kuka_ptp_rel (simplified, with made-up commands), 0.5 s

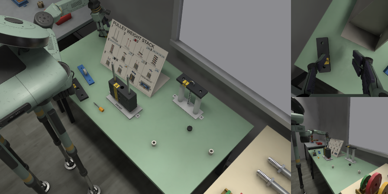R joints -72 108 109 70 50 74 71, 744 338 125, 13 -25 -96, -86 -50 2, 75. Torso joints 616. Base. Camera -46 -885 1418, 39 42 -82, 73 -69 -1

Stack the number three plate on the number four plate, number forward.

PTP_REL {A1 18.50, A2 -7.52, A3 9.15, A4 -24.94, A5 8.70, A6 4.98, A7 -0.95}
SET_base({forward 0.1, left 0.3, turn_left 0.00})
